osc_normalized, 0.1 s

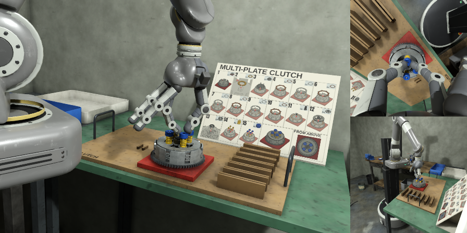R 478 12 133, 0 0 -100, -93 37 0, 6, tips 0 -15 175, 30 125 157, 0 14 178, -30 125 157. Camera -69 -545 360, 66 71 -25, 74 -66 7

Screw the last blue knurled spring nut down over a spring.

[0.000, 0.000, 0.000, 0.000, 0.000, 0.000, 0.93, 0.000, 0.014, 0.002, 0.000, 0.000, 0.000, 0.000, -0.014, -0.001, 0.000, 0.000, 0.000]
